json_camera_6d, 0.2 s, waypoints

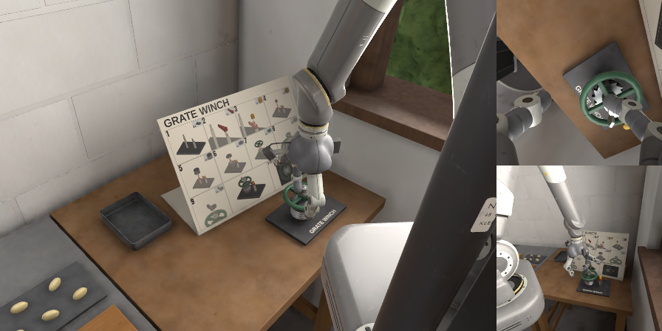R 128 72 899, -1 80 60, -19 -59 78, 66, tips 0 -48 174, 30 124 157, 0 42 177, -30 124 157. Base. Camera 726, 2 -80 -60
{"arm": {"position": [0.128, 0.072, 0.899], "rotation": [-0.982, 0.102, -0.160, -0.189, -0.591, 0.784], "gripper": 0.066, "thumb": [0.000, -0.048, 0.174], "index": [0.030, 0.124, 0.157], "middle": [0.000, 0.042, 0.177], "ring": [-0.030, 0.124, 0.157]}, "base": [0.000, 0.000, 0.000]}

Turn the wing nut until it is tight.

{"arm": {"position": [0.135, 0.057, 0.922], "rotation": [-0.959, 0.158, -0.235, -0.282, -0.579, 0.765], "gripper": 0.069, "thumb": [0.000, -0.048, 0.174], "index": [0.030, 0.125, 0.158], "middle": [0.000, 0.044, 0.177], "ring": [-0.030, 0.124, 0.157]}, "base": [0.000, 0.000, 0.000]}
